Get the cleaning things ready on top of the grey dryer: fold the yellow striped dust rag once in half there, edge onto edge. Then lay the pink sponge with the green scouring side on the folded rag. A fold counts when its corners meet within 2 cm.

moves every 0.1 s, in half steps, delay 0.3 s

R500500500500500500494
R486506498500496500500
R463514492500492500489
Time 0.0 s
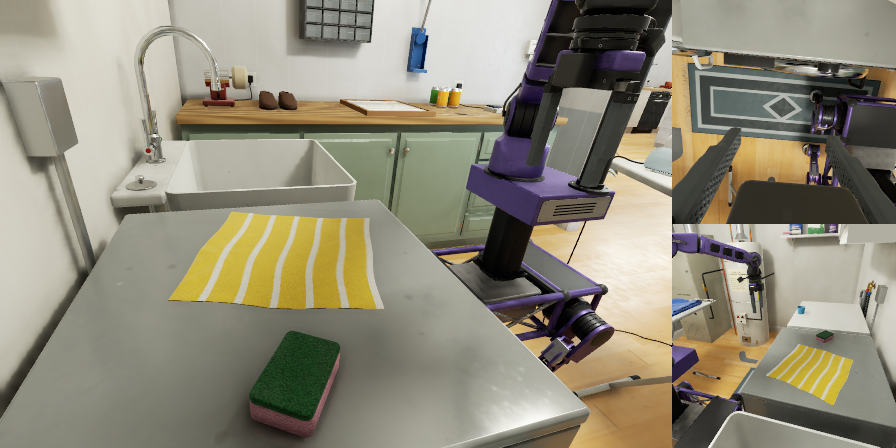C526 R573533364500600499473501596080e609452443

R437524486499486502500
R418532481499482502488
R406538479499480502500
R400542478499478502489
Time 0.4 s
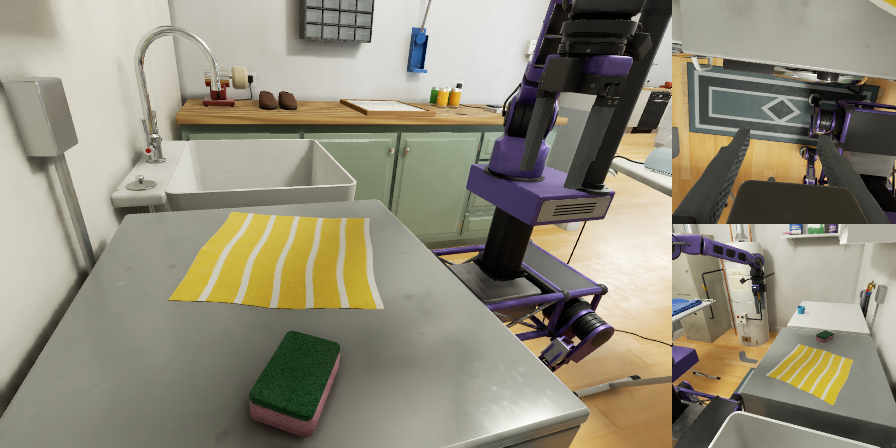C526 R566536363499600499467500595063e605455440

R402544478497476503500
R404548479497476503492
R408550480499478502500
R408556480499478502500
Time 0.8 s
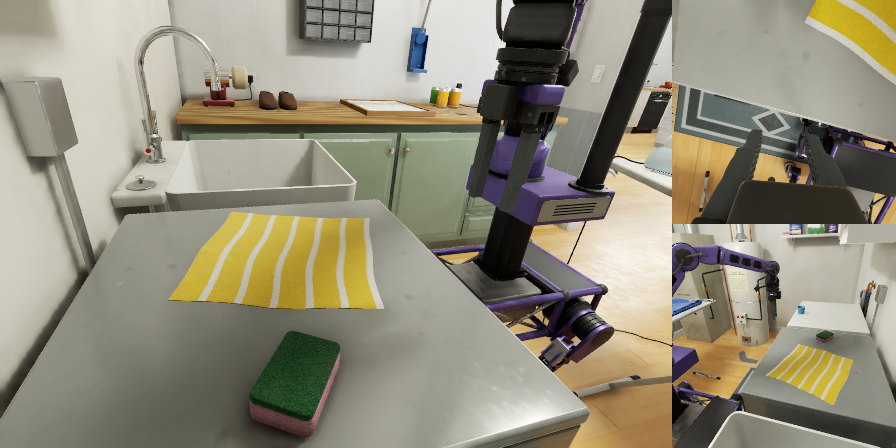C526 R544545358498600498452500588041e592466431

R412560479497478503500
R420564482497478503500
R435562485499484502500
R455554489499490502500
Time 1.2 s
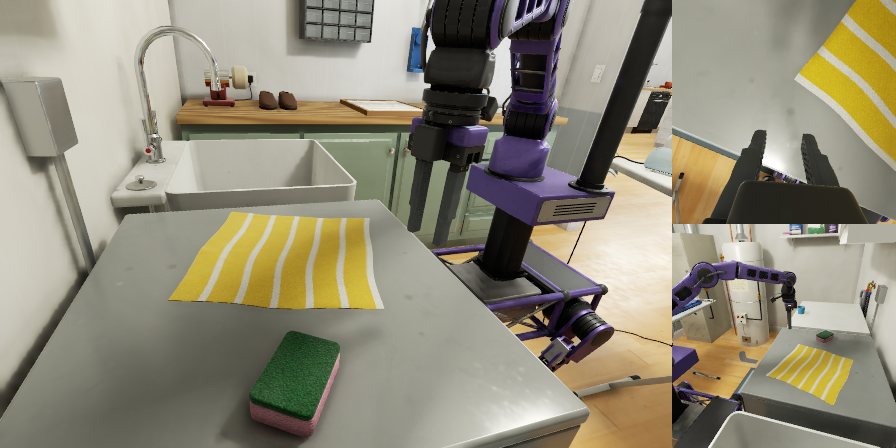C526 R524557353497600497438500578033e579484424

R477534494
R492512497
hold
hold
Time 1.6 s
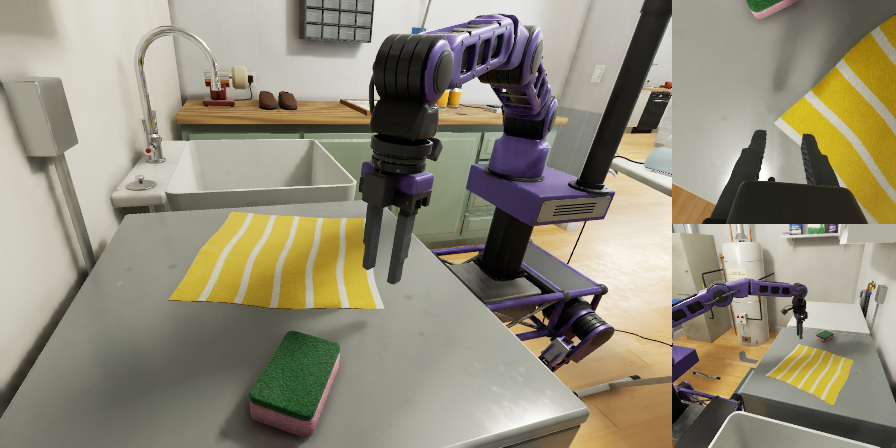C526 R514568351497600497431500572033e571499421

R500504500
R499520502500494500500
R498538506500488500500
R498546506501488498500
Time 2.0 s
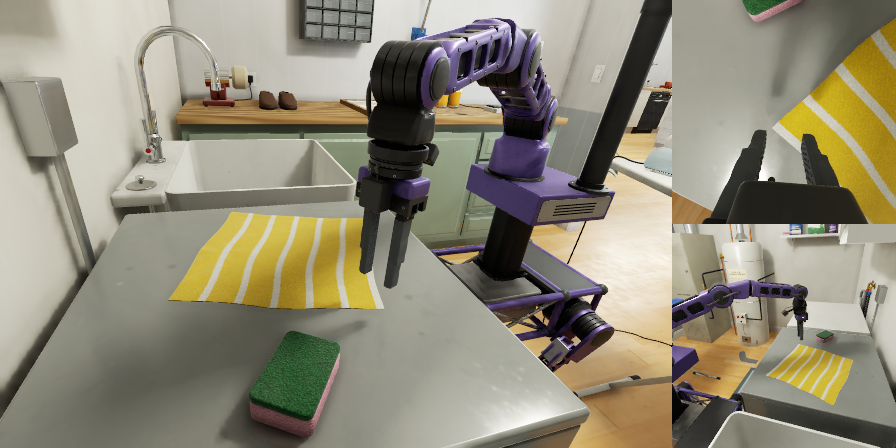C526 R514569350496600496431500573033e571499421

R499546504501488498500
R498538499
R500526500
R500514500
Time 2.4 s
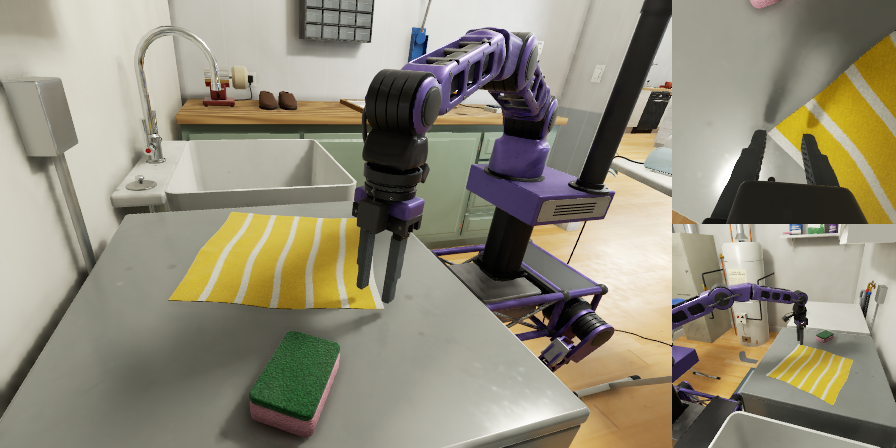C526 R513578351497600497425500566033e570501421

R502512501
hold
hold
R496508505501500498493
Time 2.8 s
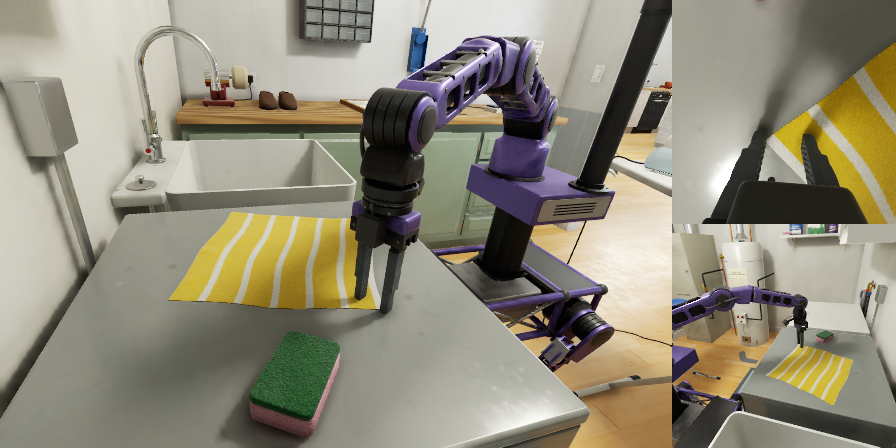C526 R513580351497600496424500565033e570502421

R491506510501500498490
R491506510
R494506506500500500490
R493506508500500500490
R494506506500500500494
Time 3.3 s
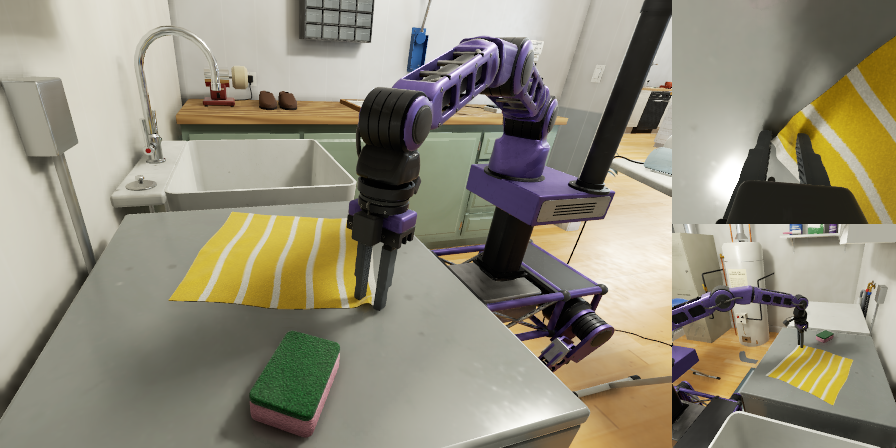C526 R512580352497600497424500565023e569502421

R494506506500500500494
hold
R499506504500500500495
hold
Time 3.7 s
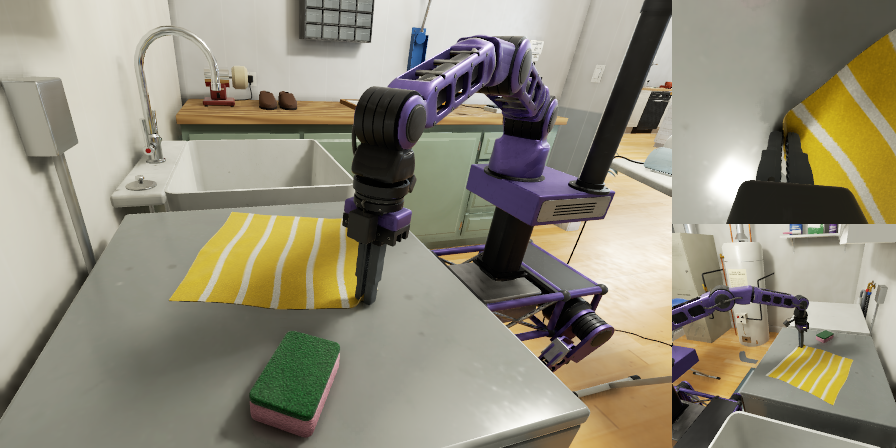C526 R511580354497600496424500565003e569502422

R499506502
hold
R499504502
R499494502503502499500
R499480502503504499500
R501462504500512500500
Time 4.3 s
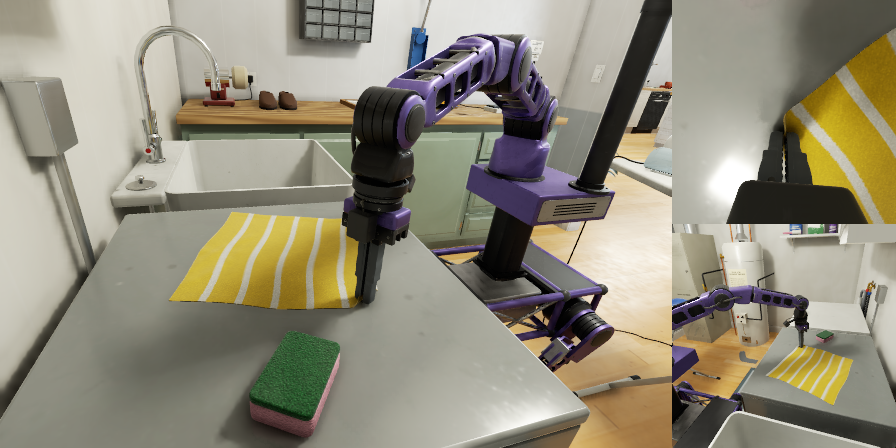C526 R511580354497600496424500565002e569501422

R501448511500522500500
R500438519501530498500
R502434526501534498500
R503432537501536498500
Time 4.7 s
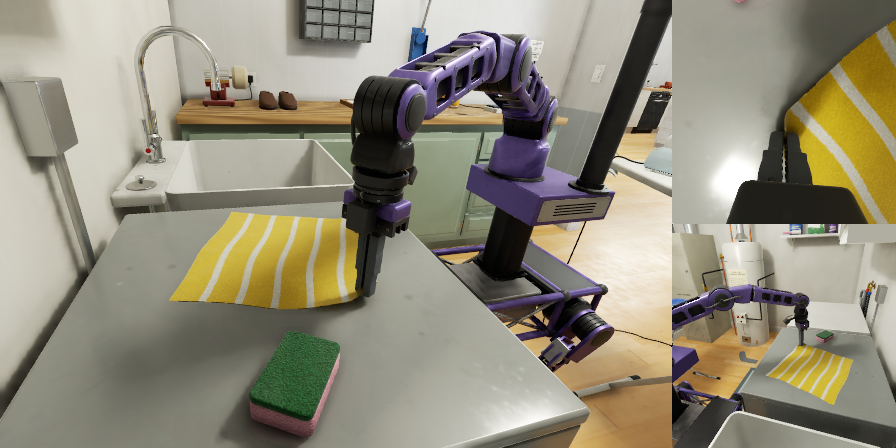C526 R510574355497600497429500570002e570498423

R504438546501536498500
R505444554503538499500
R505450561503538499500
R505460567501536496500
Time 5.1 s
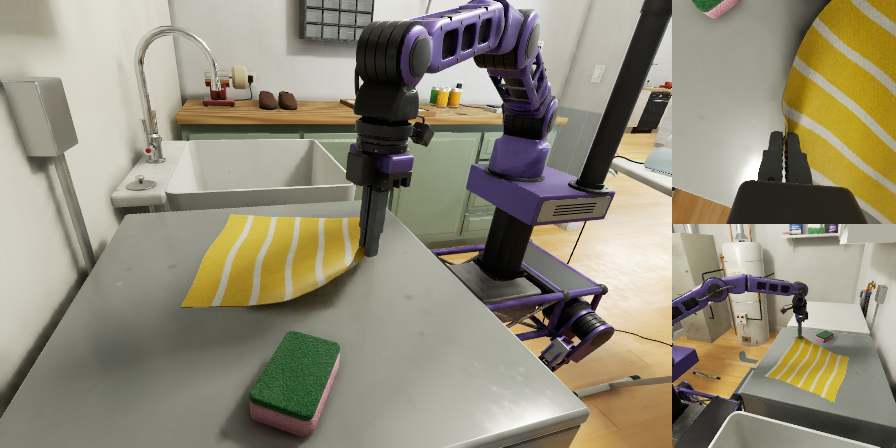C526 R511560361498600498449501586002e572486428

R506470571501536496500
R507478574501536498500
R508488572501536498500
R506496565503532499500
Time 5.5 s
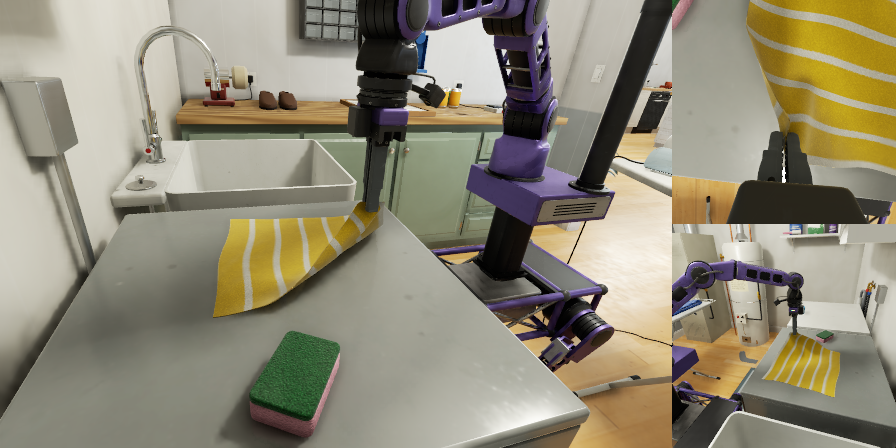C526 R512550375499600499475501597002e577473436

R504502552503524499500
R503502530501514498500
hold
hold
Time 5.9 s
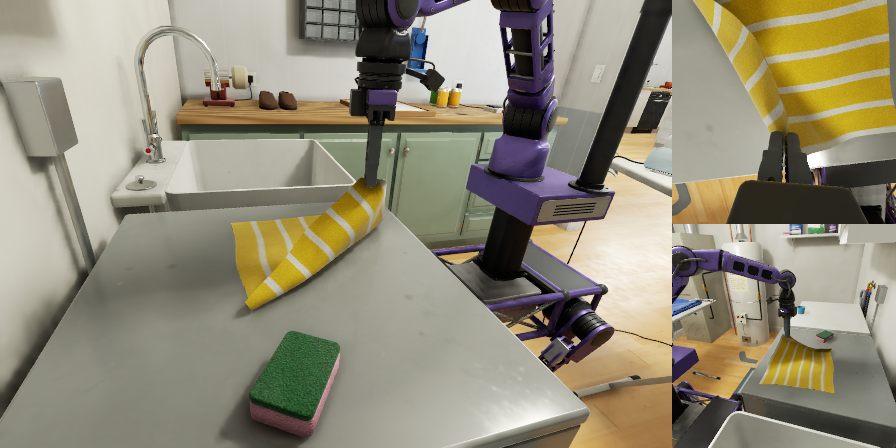C526 R513548390500600500500500600002e581464443

hold
hold
hold
R499500534500508500500
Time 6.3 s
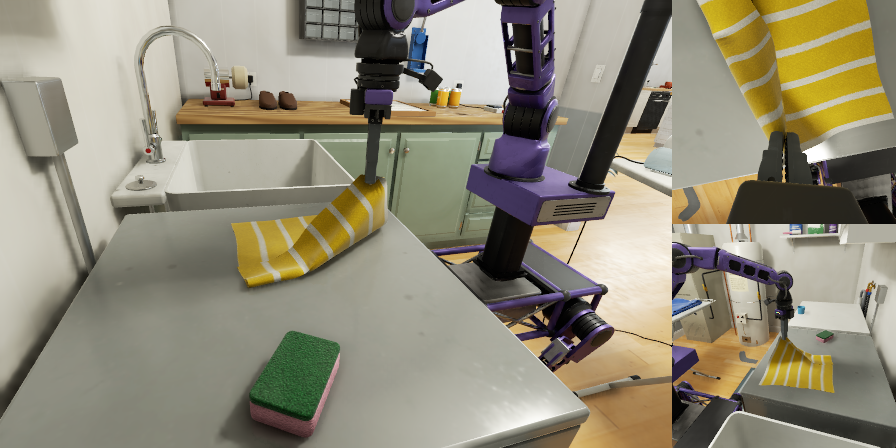C526 R513548393500600500504500600002e581464444

R500504570500514500500
R500514595500518500500
R501528599502522501500
R502544597500522500500
R504558590500522500500
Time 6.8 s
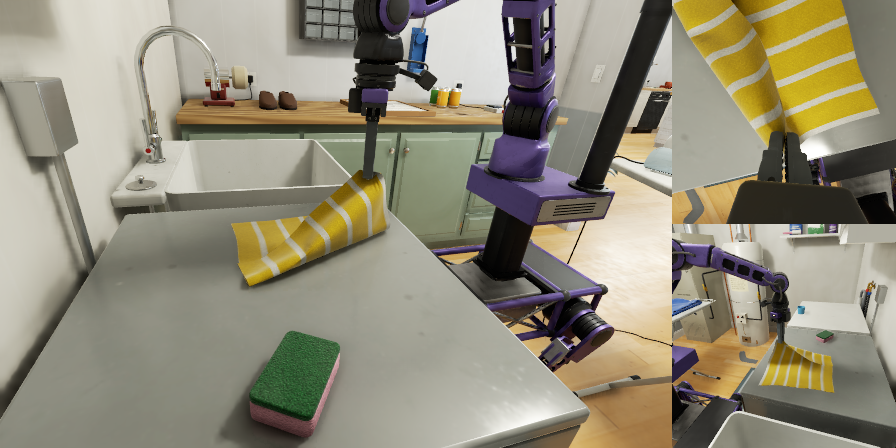C526 R513550405500600500513500599002e583459450

R504570577502522501500
R507574563502520501500
R506568544500514500500
R505554529500510500500
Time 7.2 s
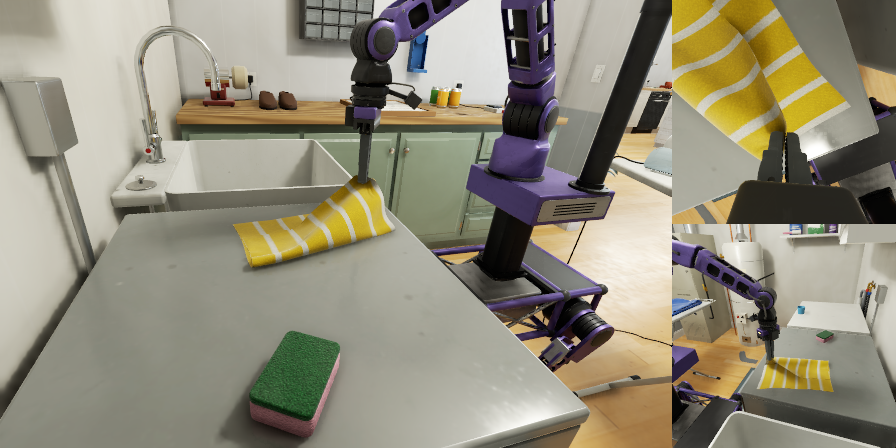C526 R513562425500600500530500595002e584456456

R504530514
hold
hold
hold
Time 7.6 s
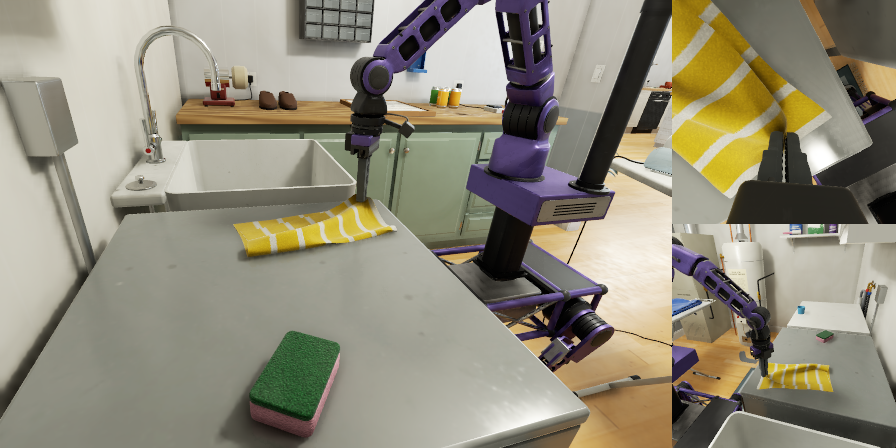C526 R514574432500600500537500593002e581458456

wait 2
R498504518
R498508537
R498516537
R499524523
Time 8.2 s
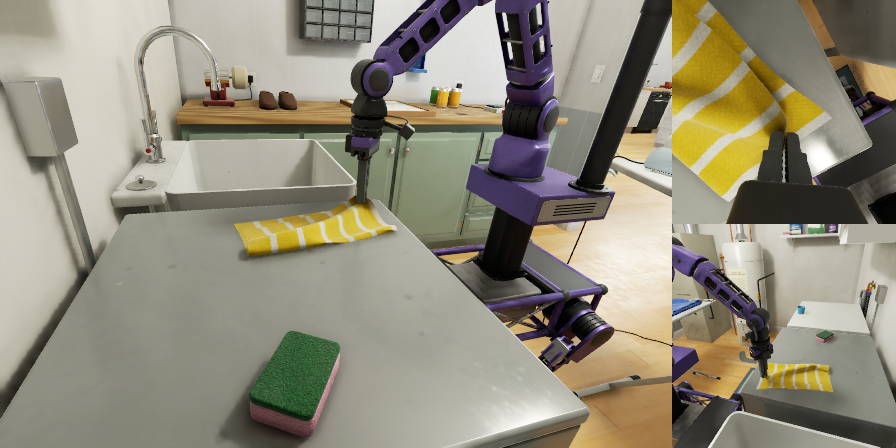C526 R514574432500600500537500593002e580458457

R500518513
hold
R500500500
hold
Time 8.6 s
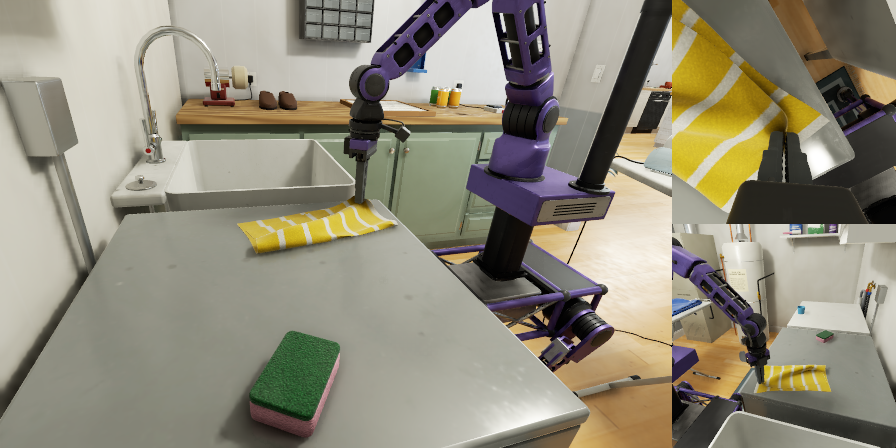C526 R513578439500600500537500593002e579458458

R499496497
R499472489
R499448483
R496436486
R490438491
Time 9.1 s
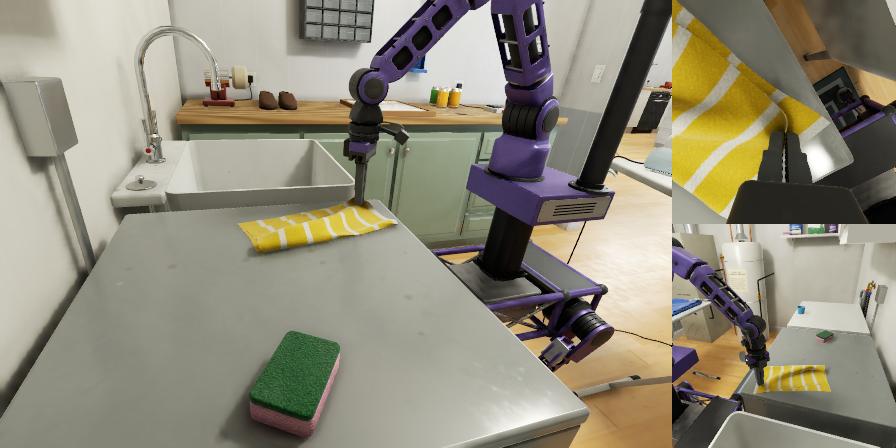C526 R513577439500600500537500593002e580458458

R493462496
R498488499
hold
hold
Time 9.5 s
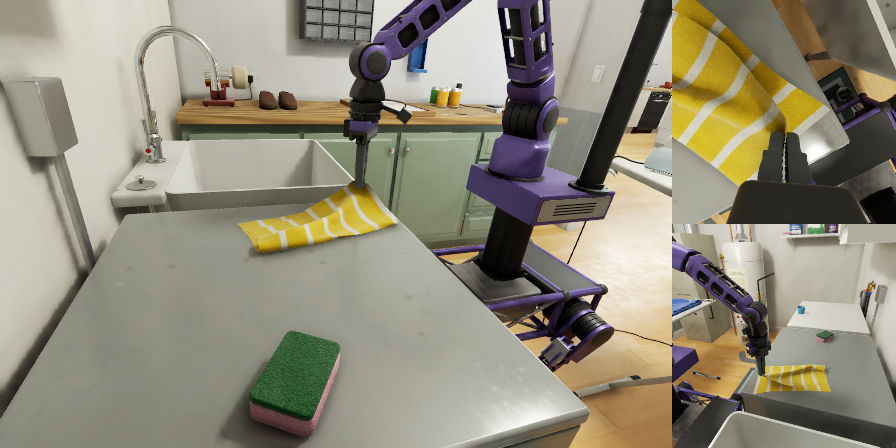C526 R512564436500600500537500593002e584455460

R500500500
hold
R499492504
R496482507
R496494513
R496520518
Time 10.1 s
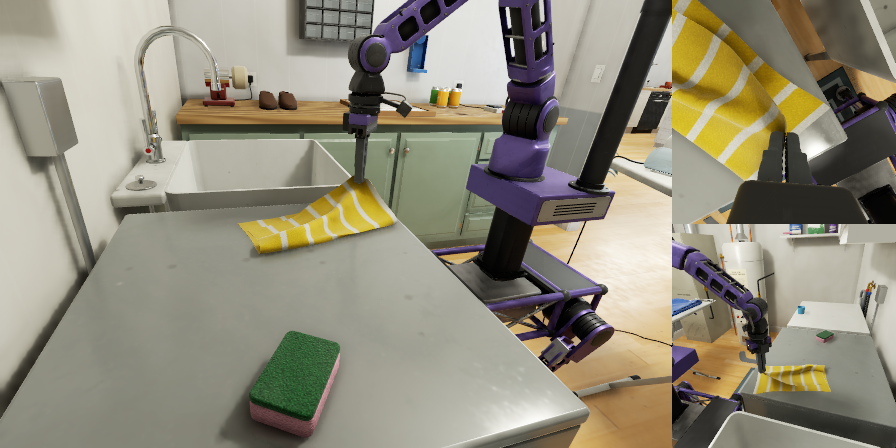C526 R512563436500600500537500593002e584454460

R499546523e485510493
R502560526e480514491
R505560523
R504552520
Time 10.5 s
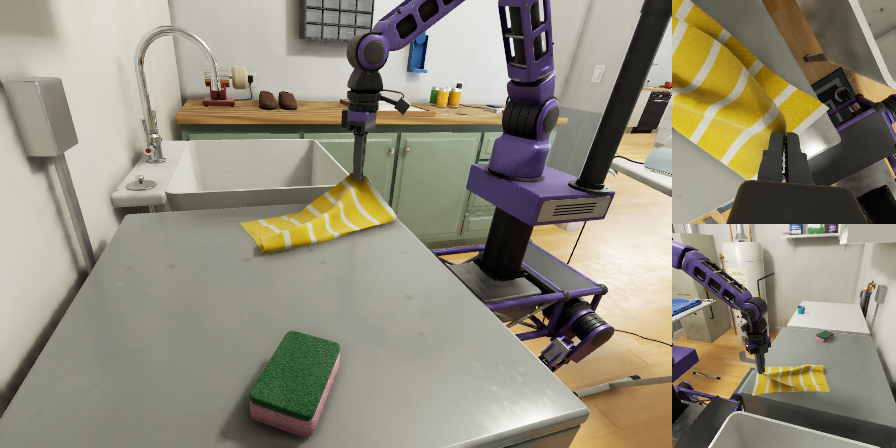C526 R511565439500600500537500593002e582455460

R503534511
R503514503
R502502501
hold
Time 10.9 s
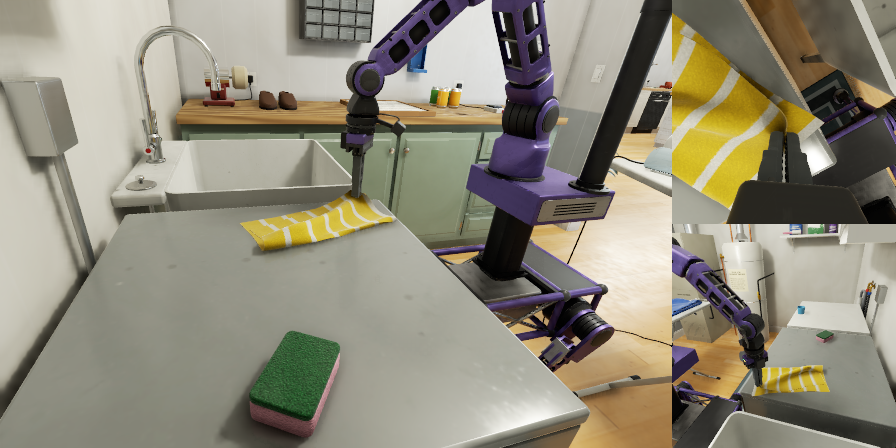C526 R512577444500600500537500593002e578458459

hold
R503484491
R507462479
R513458460
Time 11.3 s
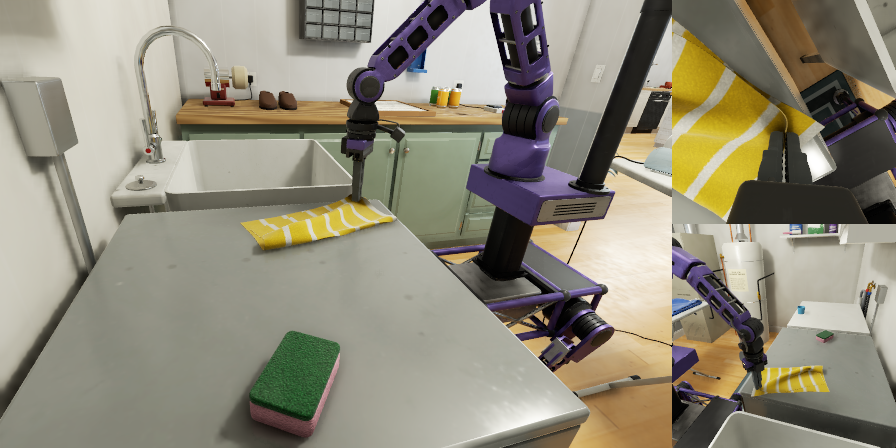C526 R512578445500600500537500593002e578458459

R522470440
R524502434
R521534442
R514550463
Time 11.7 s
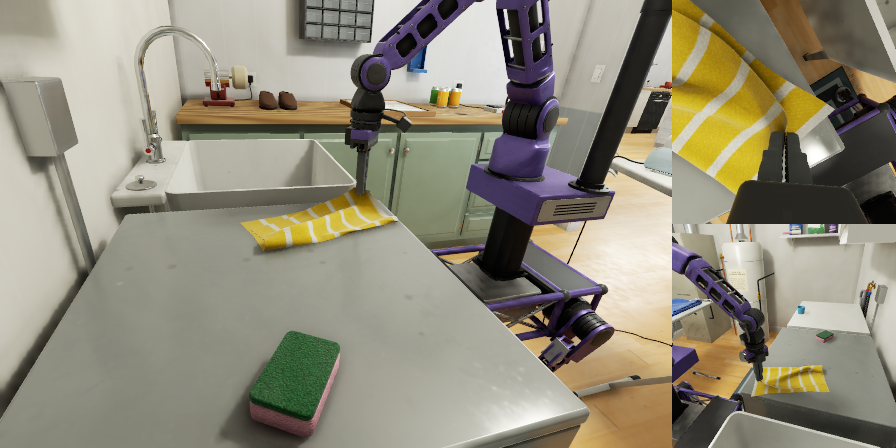C526 R515570436500600500537500593002e583455458

R508548482
R504530489498502499500
R504512482500506500500
R507504473500512500500
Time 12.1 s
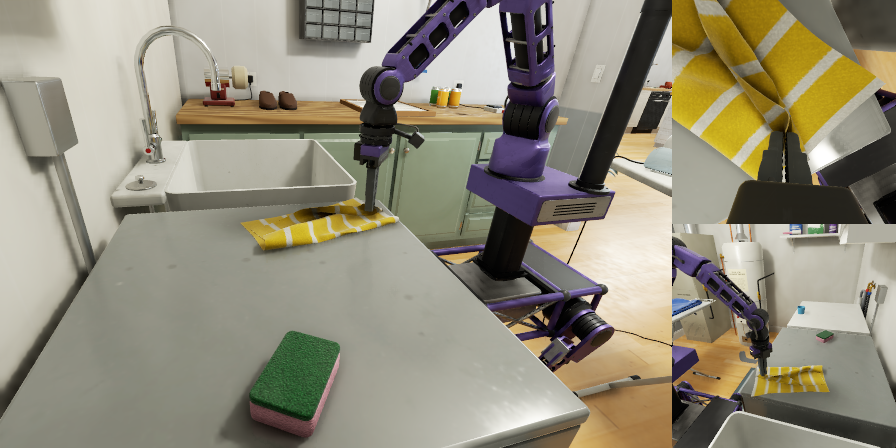C526 R519579427500600500537500593002e581459452

R510506463500516500500
R509504459500518500500
R511504455500518500500
R508484469500514500500
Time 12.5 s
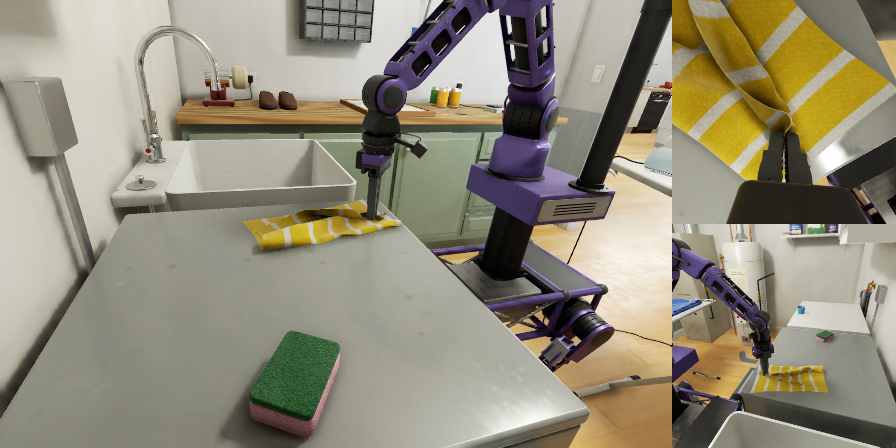C526 R520580422500600500545500590002e582460449

R502454488
R496422499
R493404502
R493406502
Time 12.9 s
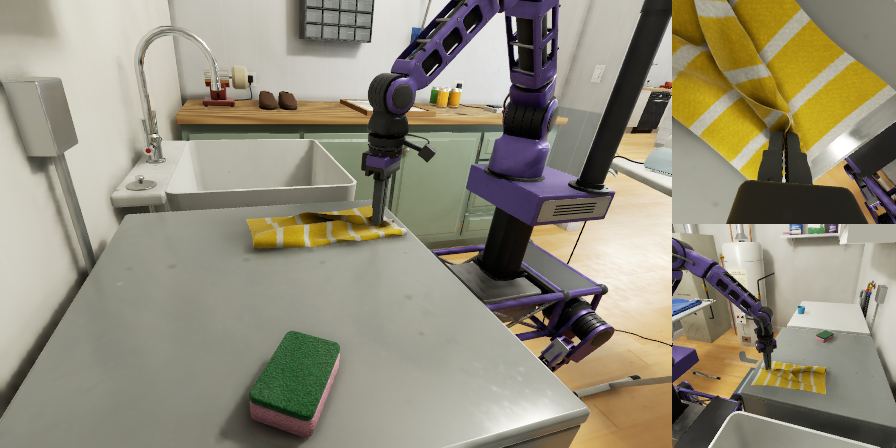C526 R522575415500600500553500585002e585460447

R493420502
R495450503
R497480501
R500498500
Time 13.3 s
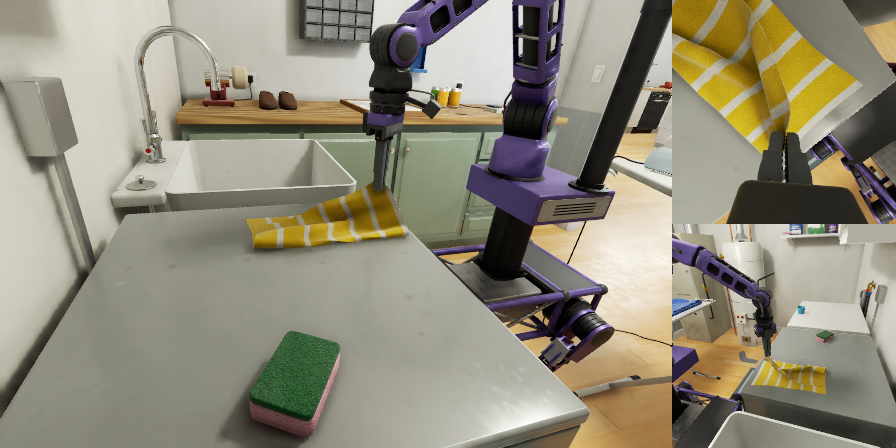C526 R520556416500600500553500585002e591454453

hold
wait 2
R499500504
R495496522500496500500
R490498543500492500500
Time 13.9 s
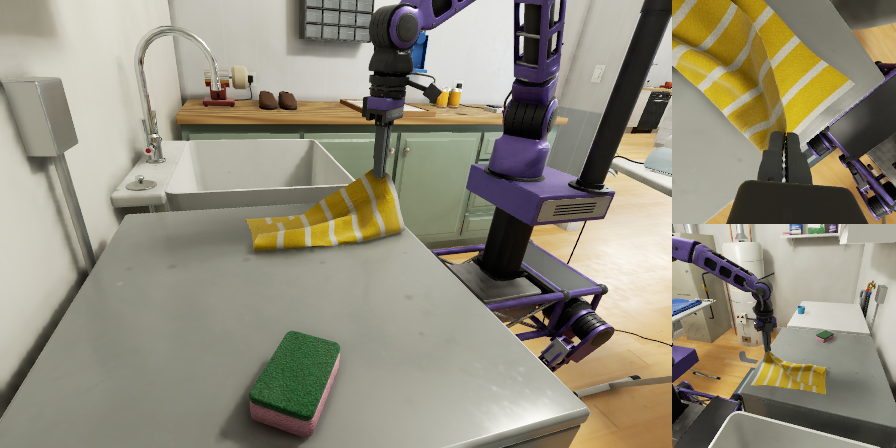C526 R520553416500600500553500585002e591453453

R488524555500492500500
R491554558500492500500
R495574553500492500500
R500582546500492500500
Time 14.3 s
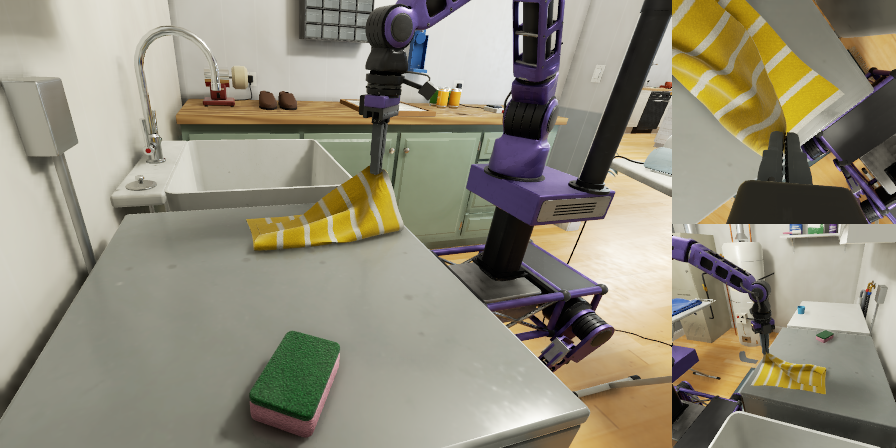C526 R518555424500600500549500587002e590453456

R503582537500492500500
R505570529500492500500
R503542516
R501514504500498500500
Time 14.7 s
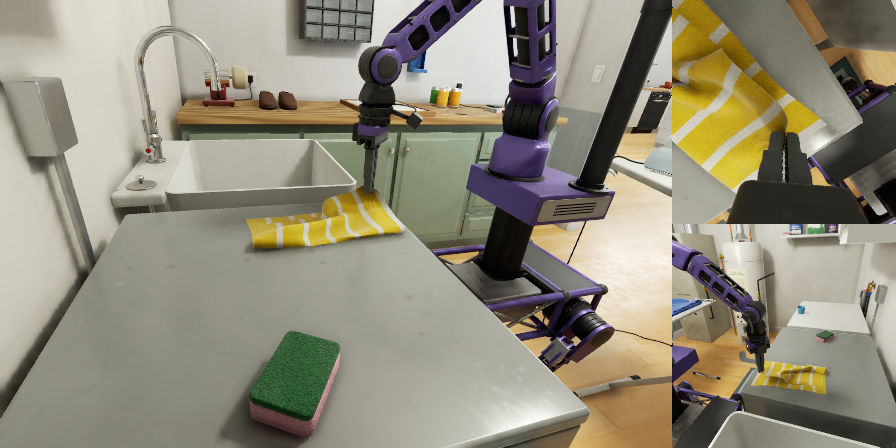C526 R518572434500600500543500590002e584456456

hold
hold
hold
R504502506
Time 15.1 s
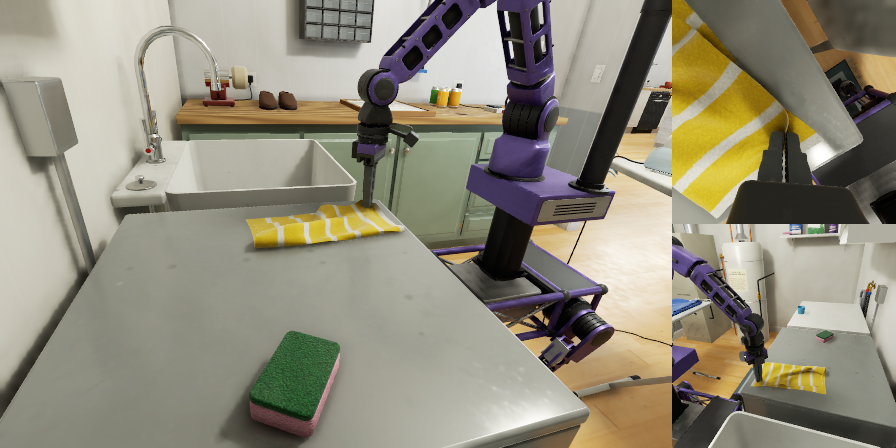C526 R518578436500600500541500591002e582457456

R510504509500500500511
R510502509
R504502506500500500510
R503502505
R504502508
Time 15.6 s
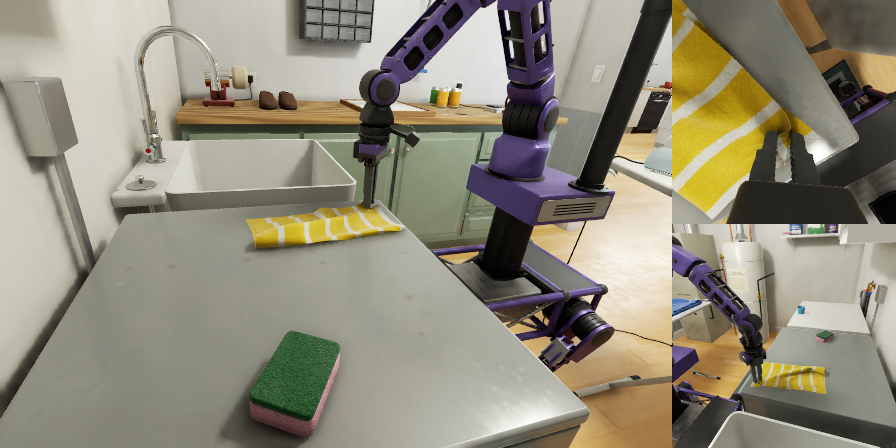C526 R519578438500600500541500591013e582456457

R504502512
R506502515
R509500518
R512500521
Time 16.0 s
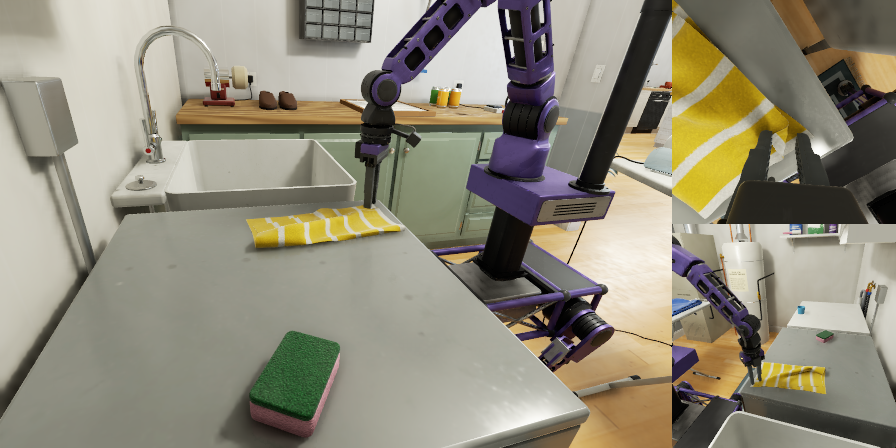C526 R520579440500600500541500591022e583456458

R514500521
R513502519
R506508513
R501514504
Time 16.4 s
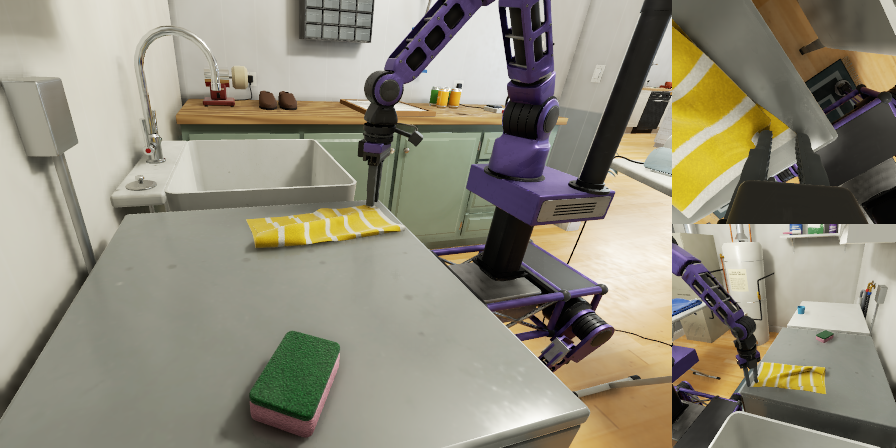C526 R522579444500600500541500591022e584454460

R500512500
R500502500
R502490501
R502476501500500500504
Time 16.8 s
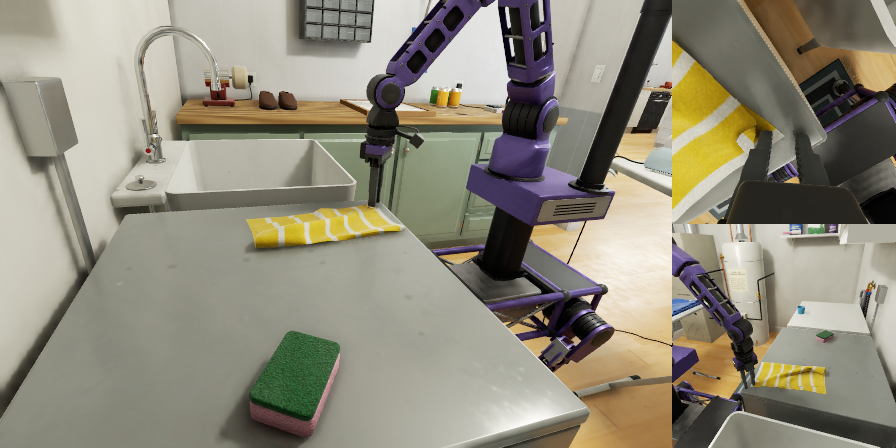C526 R523580446500600500541500591022e583454460

R498464499
R492460497500500500504
R487460496
R481462494
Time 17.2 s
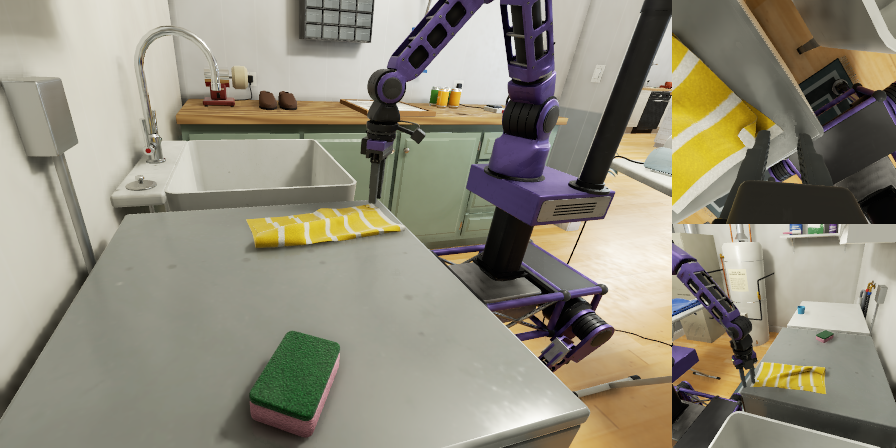C526 R523576446500600500541500591026e586453462

R487478496
hold
hold
R494504475500504500480
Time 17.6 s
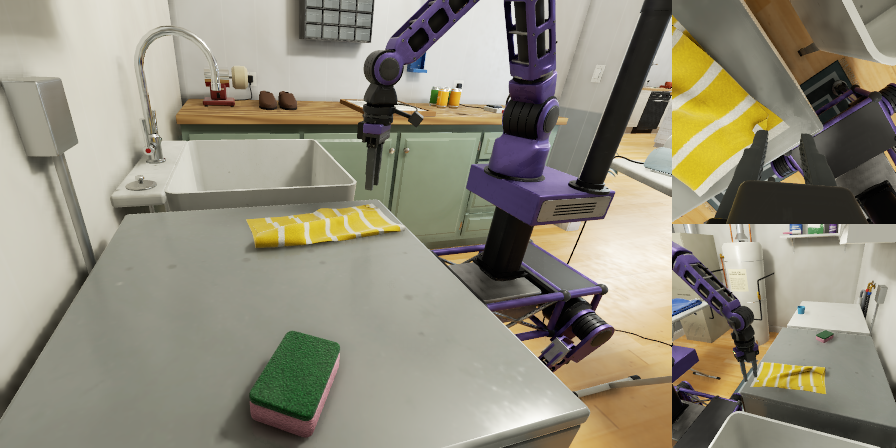C526 R520568444500600500541500591030e588451463

R487508451500506500470
R487526443500506500500
R489542450500508500500
R492548468
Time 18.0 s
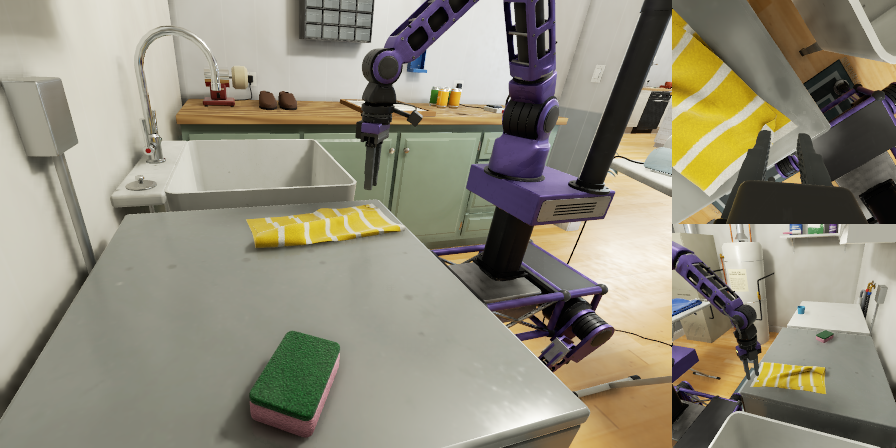C526 R519569439500600500543500590010e586453460

R498542487
R503522503
R505506510
R506496513
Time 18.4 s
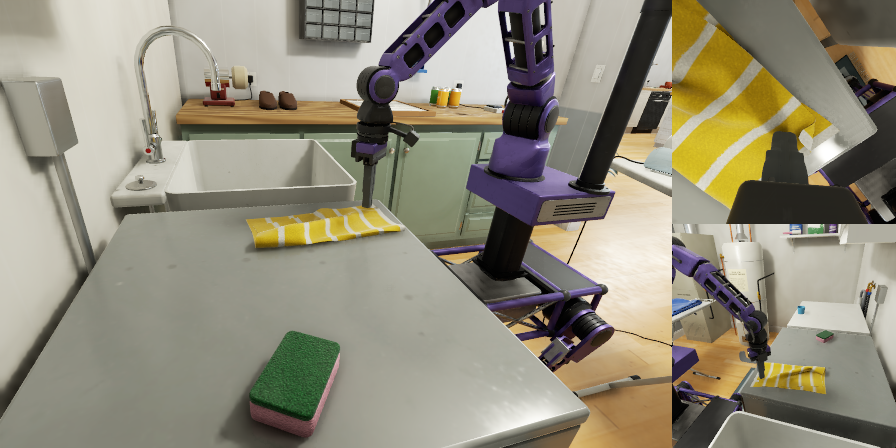C526 R517579432500600500546500589000e581459454

R508494513
R510494516
R510496520
R511500523
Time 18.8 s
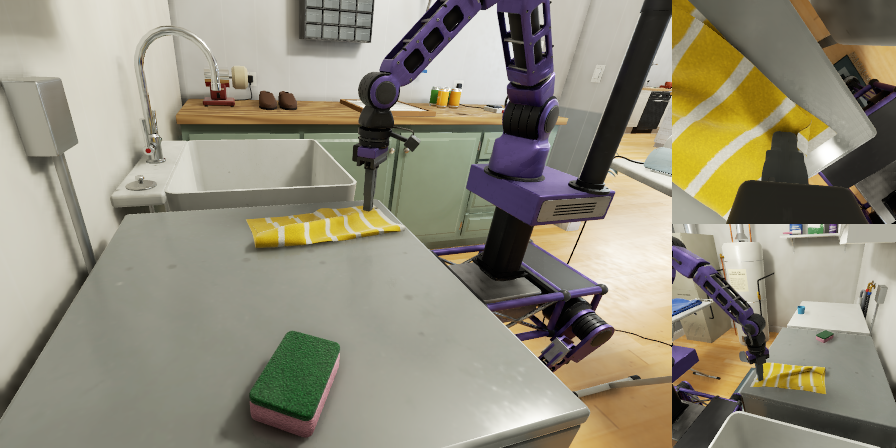C526 R519579434500600500546500589000e582457455

R510506520
R506512513
R503514503
R502510501
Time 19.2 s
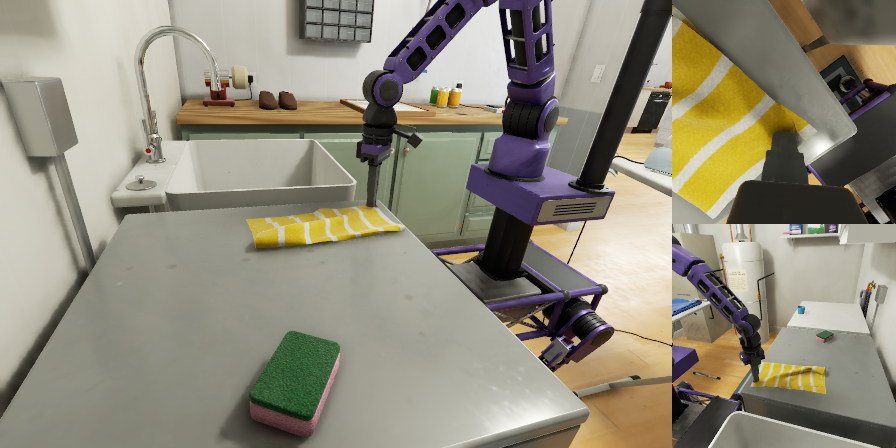C526 R521579439500600500546500589000e583456457

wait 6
R502504501
R502492501
R500478500500500500514
R498466499
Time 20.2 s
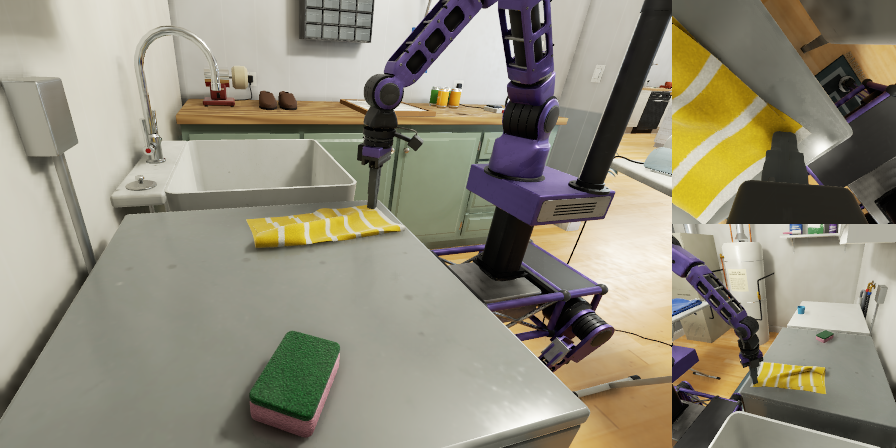C526 R521580439500600500546500589000e583456457

R492460497500500500526
R485458493
R482462492
R487478496
